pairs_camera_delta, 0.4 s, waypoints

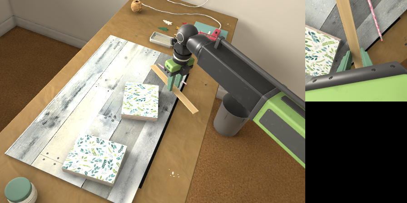R 88 -66 1051, -13 64 76, 82 -36 44, 29. Camera 801, 13 -64 -76

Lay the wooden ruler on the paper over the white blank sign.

position x=+3 y=-13 z=-16 grip=-10
